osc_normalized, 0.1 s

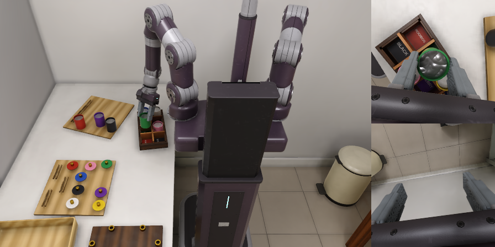R 309 -274 112, 0 0 -100, 0 100 0, 94. L 175 364 129, -29 20 -94, 59 81 -1, 48. Base. Camera -930 191 1072, 74 -1 -67, -1 -100 1

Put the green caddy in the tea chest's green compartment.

[0.000, 0.000, 0.000, 0.000, 0.000, 0.000, -1.00, 0.000, 0.001, -0.056, 0.000, 0.000, 0.000, 0.10, 0.000, 0.000, 0.000]
